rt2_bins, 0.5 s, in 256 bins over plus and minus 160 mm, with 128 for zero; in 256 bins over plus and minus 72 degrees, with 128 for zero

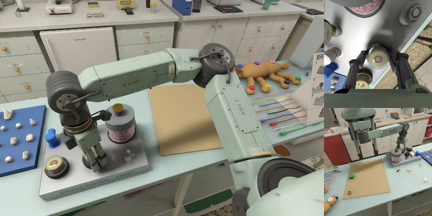R 515 351 73, 0 0 -100, -86 -52 0, 59. Base. Camera 192 255 558, 68 -24 -69, -28 -96 5

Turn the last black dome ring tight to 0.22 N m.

0 127 128 129 128 128 127 96 128 128 128
